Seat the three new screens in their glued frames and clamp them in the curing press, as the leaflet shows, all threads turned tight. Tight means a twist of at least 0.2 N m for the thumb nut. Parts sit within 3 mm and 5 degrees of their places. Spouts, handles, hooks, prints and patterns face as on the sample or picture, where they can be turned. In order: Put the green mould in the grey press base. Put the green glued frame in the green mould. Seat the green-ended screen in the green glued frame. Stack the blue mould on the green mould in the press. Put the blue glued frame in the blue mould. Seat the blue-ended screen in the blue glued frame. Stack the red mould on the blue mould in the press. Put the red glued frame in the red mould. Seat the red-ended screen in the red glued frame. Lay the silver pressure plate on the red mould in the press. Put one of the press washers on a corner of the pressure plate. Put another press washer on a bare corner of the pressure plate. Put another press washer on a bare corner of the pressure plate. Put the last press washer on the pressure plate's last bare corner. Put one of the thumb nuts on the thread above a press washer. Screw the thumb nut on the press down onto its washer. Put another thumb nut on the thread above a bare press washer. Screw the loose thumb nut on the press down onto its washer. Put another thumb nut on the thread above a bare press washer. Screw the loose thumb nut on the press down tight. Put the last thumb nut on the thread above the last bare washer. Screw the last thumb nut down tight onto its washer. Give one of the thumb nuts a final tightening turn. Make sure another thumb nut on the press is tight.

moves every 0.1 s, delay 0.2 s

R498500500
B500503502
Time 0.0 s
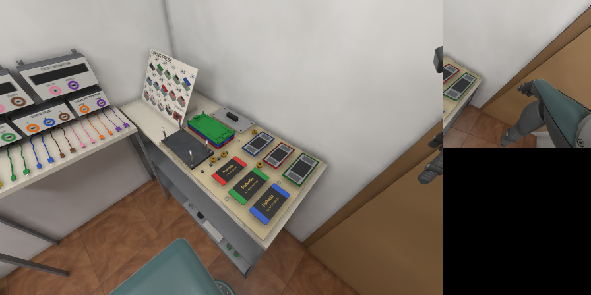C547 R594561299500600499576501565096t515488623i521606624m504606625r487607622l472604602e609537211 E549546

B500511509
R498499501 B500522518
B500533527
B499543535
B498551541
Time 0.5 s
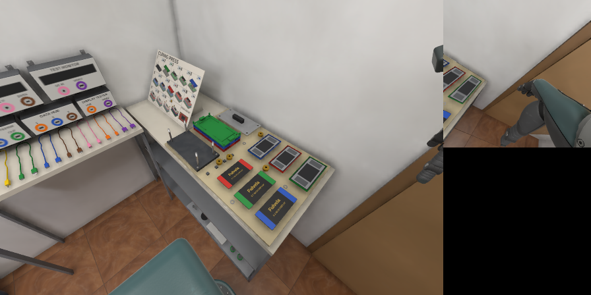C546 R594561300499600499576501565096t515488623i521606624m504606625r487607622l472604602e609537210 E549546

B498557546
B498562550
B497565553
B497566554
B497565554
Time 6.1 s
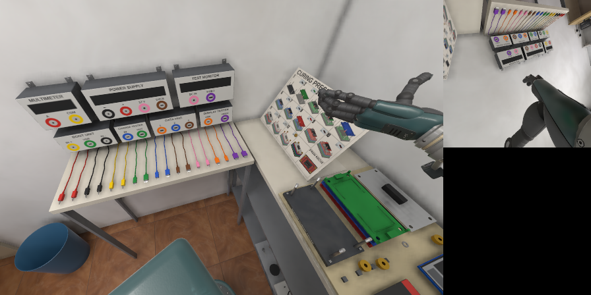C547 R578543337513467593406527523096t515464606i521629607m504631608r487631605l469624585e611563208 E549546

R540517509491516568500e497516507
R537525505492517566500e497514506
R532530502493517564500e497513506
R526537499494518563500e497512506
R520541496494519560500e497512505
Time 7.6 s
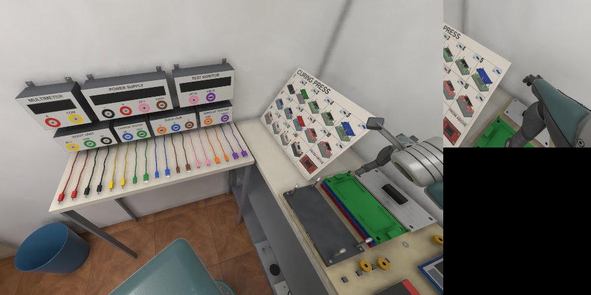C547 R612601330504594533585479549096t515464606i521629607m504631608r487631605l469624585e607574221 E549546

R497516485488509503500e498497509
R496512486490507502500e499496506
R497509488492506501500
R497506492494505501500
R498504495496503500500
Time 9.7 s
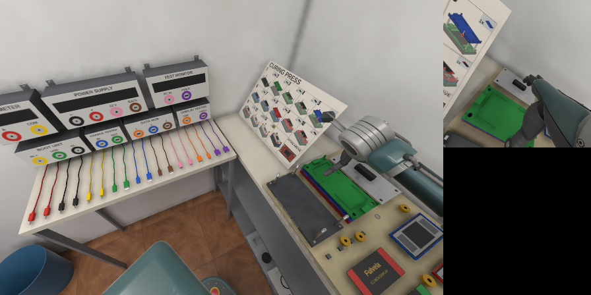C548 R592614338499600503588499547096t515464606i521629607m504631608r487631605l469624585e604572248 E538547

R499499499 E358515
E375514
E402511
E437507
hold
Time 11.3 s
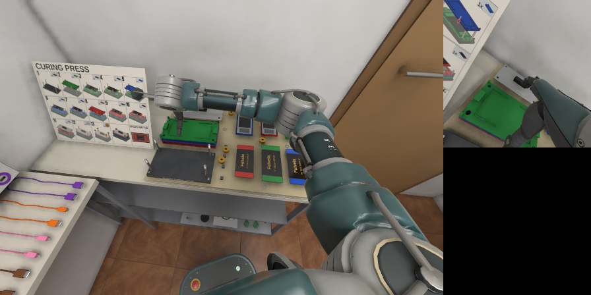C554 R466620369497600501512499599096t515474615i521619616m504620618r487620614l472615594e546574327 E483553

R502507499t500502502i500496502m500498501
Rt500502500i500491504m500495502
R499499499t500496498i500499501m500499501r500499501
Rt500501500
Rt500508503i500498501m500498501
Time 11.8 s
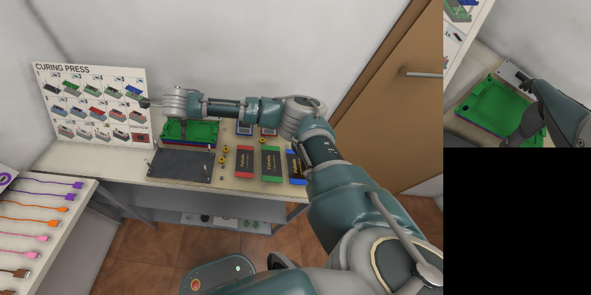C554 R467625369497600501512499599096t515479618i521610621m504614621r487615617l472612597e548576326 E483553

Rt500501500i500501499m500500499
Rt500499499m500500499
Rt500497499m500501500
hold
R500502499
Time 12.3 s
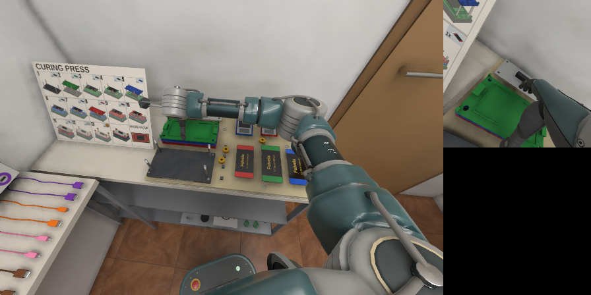C554 R467625369497600501512499599096t515480618i521614619m504614621r487615617l472612597e547576326 E483553

R500506499
R500511499
R499514499
R499512499
R500508499t500503502i500498501m500497502r500497502l500496503
R500504499t500509504i500493504m500491504r500492505l500491506
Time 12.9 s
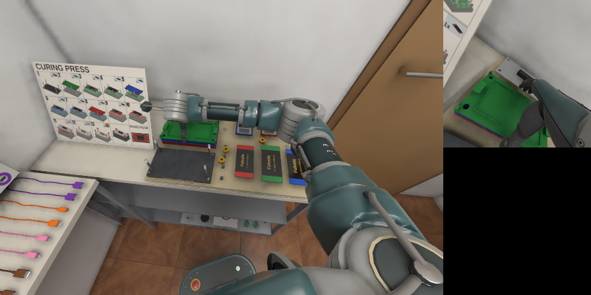C554 R467629369497600501512499599096t515480619i521614619m504614621r487615617l472612597e547578326 E483553

R500502499t500512506i500490506m500488504r500488504l500490507
Ri500490505m500495502r500494503l500495503
Rt500500499i500501499m500501500r500501500
Rt500506501i500501499m500501499r500499501
Rt500511502i500499499m500499499
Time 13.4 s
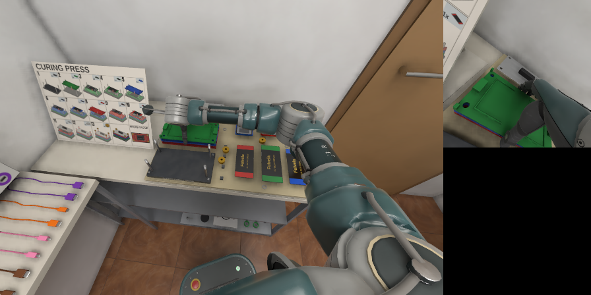C554 R467631369497600501512499599096t515484622i521608623m504607625r487606621l472602603e547579325 E483553

Rt500511503i500498500m500498500
R500496498t500512503i500496501m500496501l501499501
R500490498t500511503i500495501
R499479497i500496501
R498469492e500486504
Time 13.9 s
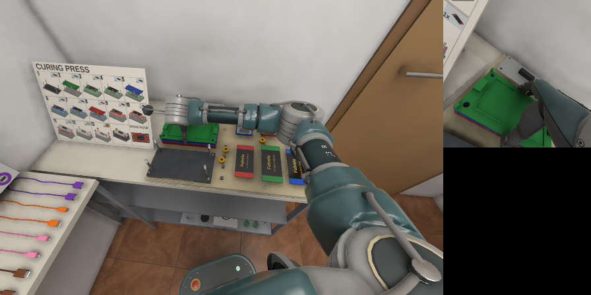C554 R467631369497600502512499599096t515486622i521608623m504608624r487607621l472603603e547579325 E483553

R496465478i500499500m500497501r500498501e500485504
R495469465t500512503i500494501m500492501r500499500e497489503
R493483454t500497500i500502499m500497500r500497500l500499501e494498501
R493495459m500499500e492503500
R496501478r500497500e495502500
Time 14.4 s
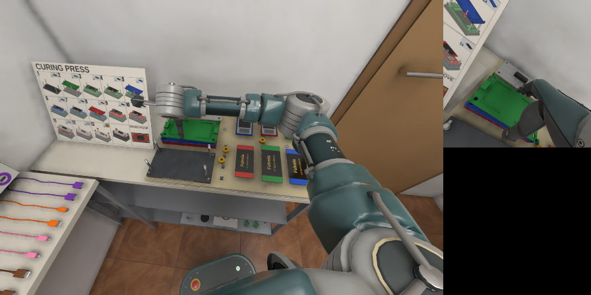C554 R466617360497600502512499599089t515498625i521599626m504603625r487605622l472602604e547573327 E483553

hold
hold
R501502504500500500500t500495499i501507498m500504500r500504500l500503498
R502505510501501500500t500490496i501511495m500510497r500510497l500507496
R503511521t500487494i500514494m500512495r500512495
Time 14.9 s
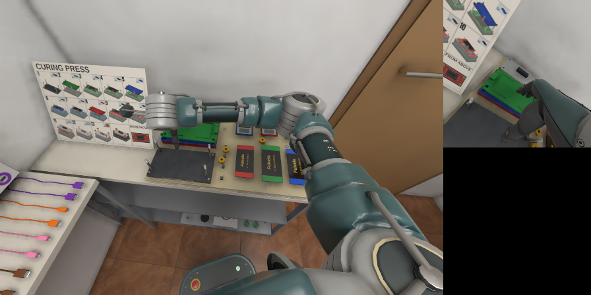C554 R464615350497600501512499599093t515493624i520599626m504602625r488602622l472601604e546574327 E483553

R505515530501501499500i500513494l500506496
R506517534501501499500i500511494m500504498l500504497
R506517532501502500500l500504497
R505512524l499504497
R503507515502501500500t500500499e500500500
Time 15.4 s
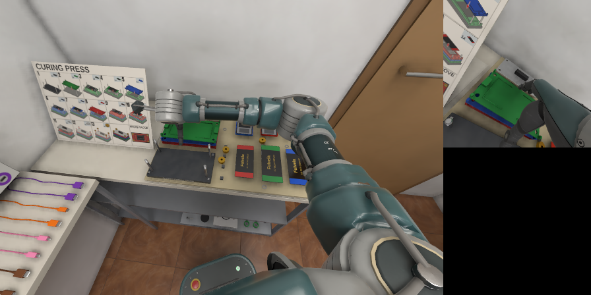C554 R467622363498600502514498599096t515479619i521612622m504614621r487614617l473606601e547575326 E483553

Rl499504497e499497501
R499500500l499504497
R499499499500500500500
Rl499503498
hold
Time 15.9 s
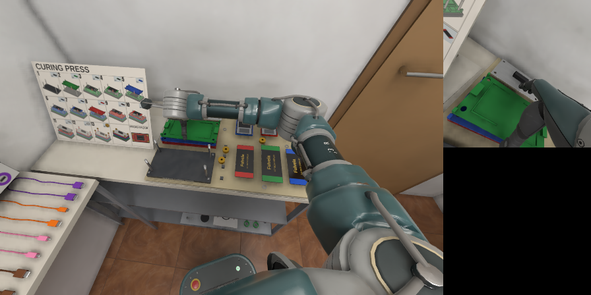C554 R468626370498600504516496599096t515480618i521613621m504614621r487615617l472609599e547576326 E483553

hold
R499505498499500500500
R498511497498500501500
R498513497498500501500
R499512498t500502501i500493503m500498502r500497502l500491506
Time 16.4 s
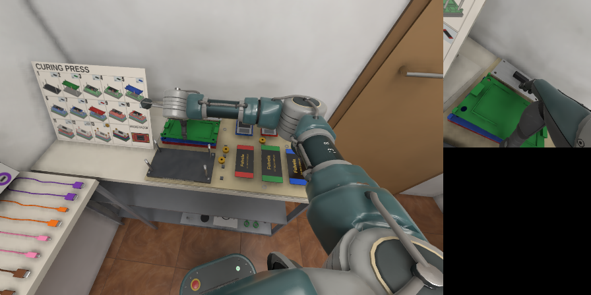C554 R468627370498600503516497599096t515480618i521613621m504614621r487615617l472612597e547576326 E483553

R500508499t500507505i500488505m500492505r500492504l501490507
R500503499t500511506m500488505r500488504
Rt500509504i500498501m500499500r500492503
Rt500506501i500497501m500502498r500496501
Rt500509502i500494502m500502498
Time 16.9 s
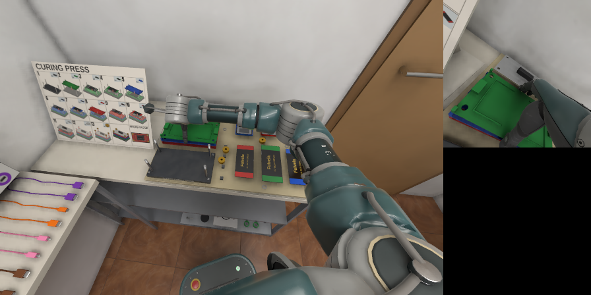C554 R468631370497600501516499599096t515482621i521606624m504606625r487605621l472603603e547579326 E483553

Rt500512502i500491503m500499500
Rr500498501
R500497499r500497501
R500493499t499508501m500499500
R499484498t498507501i500489503
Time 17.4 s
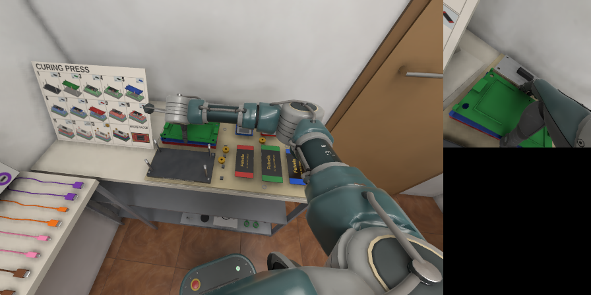C554 R468631370497600502516499599096t516486621i521608623m504608624r487606621l472602604e547579326 E483553

R498475495500499500500
R497468487
R497467478e499485504
R495475466500499499500
R493486457
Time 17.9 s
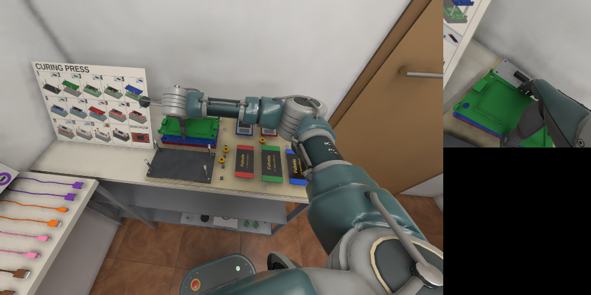C554 R467622367497600501515499599096t516486621i521607624m504608623r487606621l472602604e548575326 E483553

R492496454500498500500
R493502457
R494504464e491506499
R494503472e492503500
R496502481
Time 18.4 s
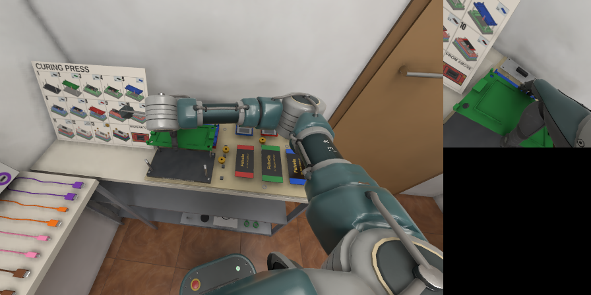C554 R464615347497600502513499599096t516486621i521607624m504608623r487606621l472602604e545575327 E483553

R498501488t497506501i499489503r501495501
R499500494500499500500
R499499497
hold
hold
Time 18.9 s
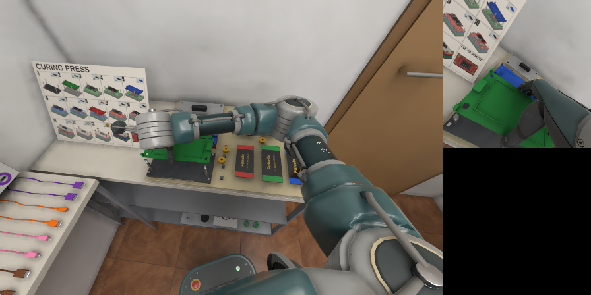C554 R463617338497600502512499599096t515486621i521607624m504608623r488606621l472602604e543576327 E483553

hold
R499499498
R499499497
R499499495
R499500494500501501500e499496501
R498500494e499493502
R498500494501500501500e499492502
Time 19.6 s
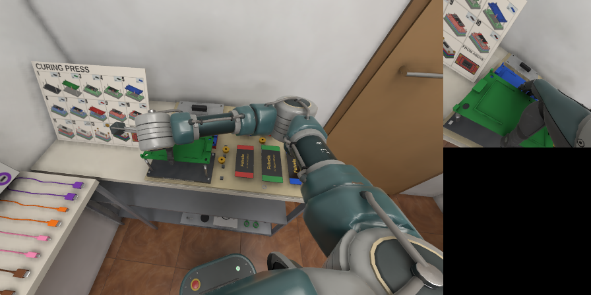C554 R463617337497600502512499599096t515486621i521606624m504608623r488606621l472602604e542576327 E483553

R498500493e499492502
R499500494e500492502
R499502496e499494501
R499504497e499494501
R499504498e499495501
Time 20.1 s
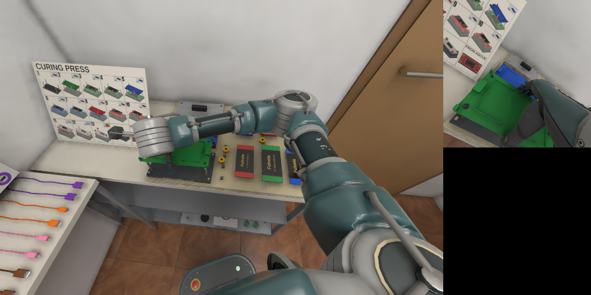C554 R462618334495600502512498599096t515486621i521606624m504608623r488606621l472602604e541572328 E483553

R500504499
R500504499
R500504499
Rt499505501
R499501499
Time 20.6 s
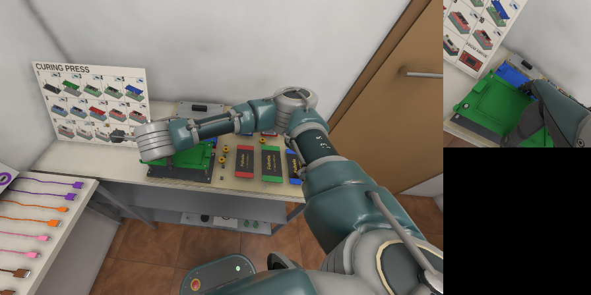C554 R462620334495600502512498599096t515486621i521606624m504608623r488606621l472602604e541571328 E483553

hold
hold
hold
R500503499
R500509499
R499518499500501500500
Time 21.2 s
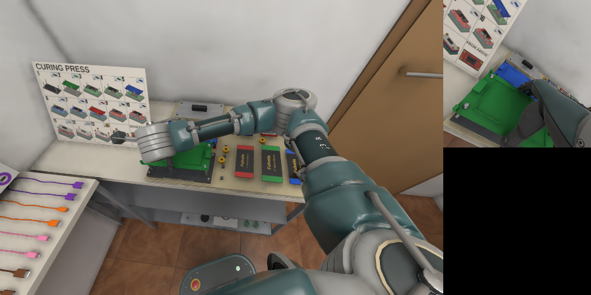C554 R462621334495600502512498599096t515485621i521606624m504607623r488606621l472602604e541572328 E483553

R499525499
R499525499
R500520499e500507498
R499514499
R499509499t499505501i500492503r500497501
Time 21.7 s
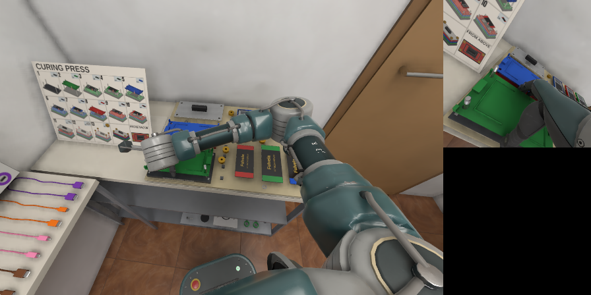C554 R462631334495600502513498599096t515485621i521606624m504607623r488606621l472602604e541577326 E483553

Rt500501500i500498501r500499500
Rt500499500i500500499m500501500r500501500
Rt500499499i500503498m500502499r500501500l500501499
Rt500498499i500505498m500503499r500502500l500502499
Rt500498499i500504498m500503498r500503499l500503498
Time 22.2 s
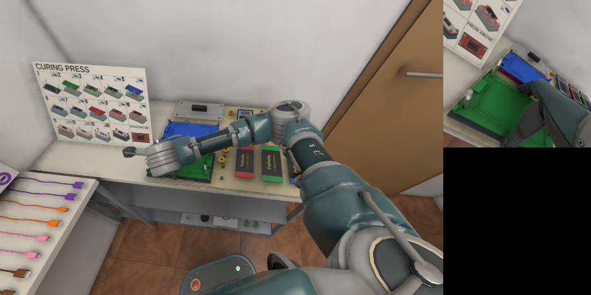C554 R462636334495600502513498599096t515483620i521606624m504608623r488607621l472602604e541579326 E483553

Rt500498498i500504497
Rt500499499i500503497m500502499r500505497l500504497
Rm500503499r500506496l500508495
R500498499t500501501i500498501m500500501r500496502l499496502
R500493499t500507504i500491505m500493504r500489503l499496503
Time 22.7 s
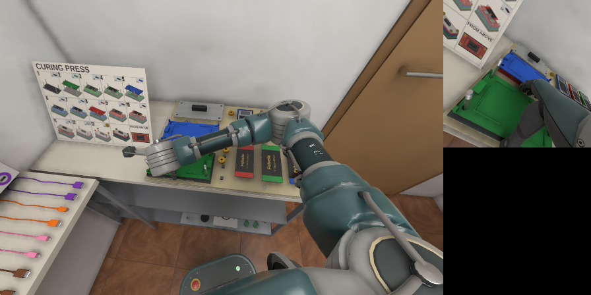C554 R462636334495600502513498599096t515481618i521611620m504612621r487612619l473604602e541579326 E483553

R503486500500499500500t500510505m500489504
R516482506500493500500t500510504i500490503m500489502r500492501l500498501
R531481513500486500500t500509503i500492501m500493501r500495500e549479499
R545487518500481500500t500502500i500497500m500499500e567478491
R552493520500479500500t500500501i500498500m500499500r500498500e578480481
